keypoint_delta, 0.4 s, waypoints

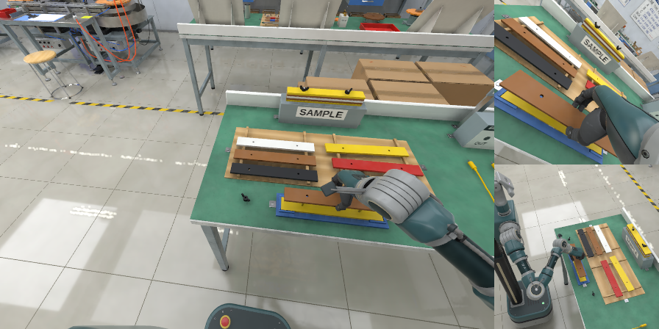R 254 499 280, 1 100 -1, 12 0 99, 38, tips 15 20 124, 24 73 125, 6 74 125, -10 43 56, -22 42 51. Base. Camera 572, 0 78 63, 100 0 0

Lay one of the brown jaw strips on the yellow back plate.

R498504503502500512498501483t503529492i498485496m499487496r500500500l501499501
